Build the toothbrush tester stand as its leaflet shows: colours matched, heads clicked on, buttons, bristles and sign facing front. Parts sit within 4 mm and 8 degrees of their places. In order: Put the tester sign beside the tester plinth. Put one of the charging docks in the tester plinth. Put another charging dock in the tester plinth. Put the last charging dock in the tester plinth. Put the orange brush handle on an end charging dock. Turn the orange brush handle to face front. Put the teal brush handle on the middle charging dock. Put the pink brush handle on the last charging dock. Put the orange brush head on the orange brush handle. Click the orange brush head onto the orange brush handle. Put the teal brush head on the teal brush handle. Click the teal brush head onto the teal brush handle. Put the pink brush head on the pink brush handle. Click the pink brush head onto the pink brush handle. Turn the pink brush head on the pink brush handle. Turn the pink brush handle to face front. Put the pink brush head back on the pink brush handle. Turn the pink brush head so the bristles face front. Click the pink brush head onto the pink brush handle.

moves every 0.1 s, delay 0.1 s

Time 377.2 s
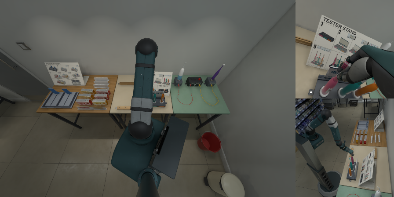C557 R495697399478597510540500592001t515538625i524553626m507556626e497560351 E436557

Rt501508497i499495498m500498498
Rt501509497
R500500501499497498500t501508497
R499499501498494495500i499498499m499496498
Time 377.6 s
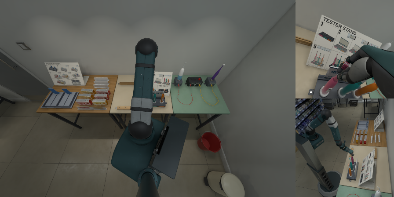C557 R495697399479597509539500592000t515539625i524550625m507557625e497560351 E436557

R499499501498491493500
R499500501498489492500
R498500500498488492500
R498500500498488492500
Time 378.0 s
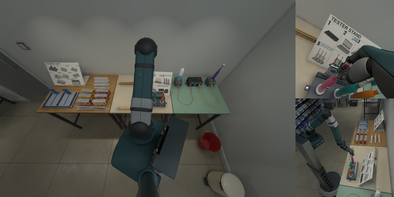C557 R495697399488599503525500597000t515539625i524551625m506557625e496559350 E436557

R498500501498488491500
R498499500499488491500
R498500500500488492500i500499500
R498500500500488492500t500505499m500497499
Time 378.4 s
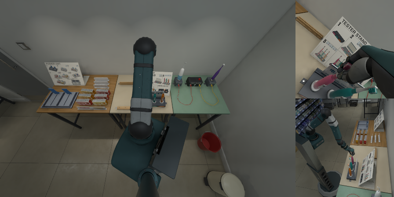C557 R495697399501600500506500600000t515540624i524551625m506556625e495559350 E436557

R498500500500488491500
R499500500500488491500i499498499
R499500499501488491500
R498501499501488491500
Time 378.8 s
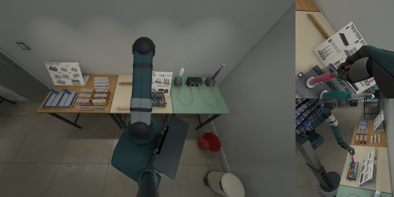C557 R495697399514599502488500599000t515540625i524551626m506556625e494559350 E436557

R498501499501489492500
R498500499502490492500
R499501499502491494500
R499501499502494495500
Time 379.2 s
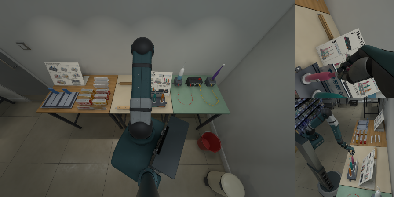C557 R494697399525596508471500596000t515541625i524551625m506556625e493559350 E436557

hold
R500500500500499499500
hold
hold
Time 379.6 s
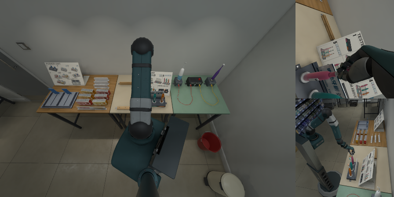C557 R494697399528596510467500594000t514541625i524551625m506556625e492559351 E436557

Rt500502499i500499500m500499499
Rt500499500i500500501m500499500
Rt500498500i500502500m500502500
Rt500496500i500505500m500504500
Rt500489500i501513500m500511500
